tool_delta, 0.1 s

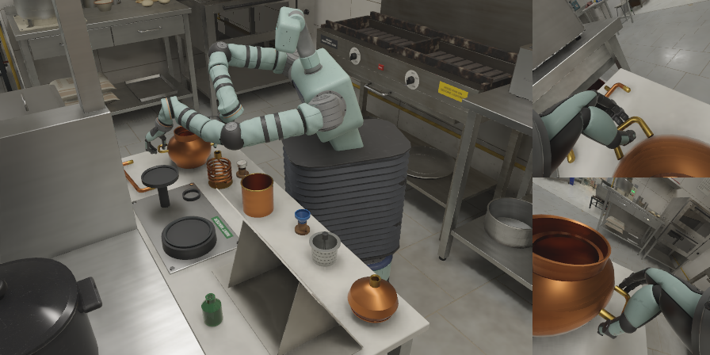R -231 854 1608, -27 96 -7, -25 0 97, 65, tips 13 1 104, 18 78 105, 4 79 105. L -434 855 1557, 10 95 30, 95 -18 24, 19, tips 13 -24 104, 17 -54 105, 3 -56 105. Base. Camera 927, -2 54 84, 100 3 0

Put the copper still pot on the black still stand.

R500500500500500500490t500506500i500495500m500495500 L500500500500500500493t500497500i500505500m500504500 B500500500
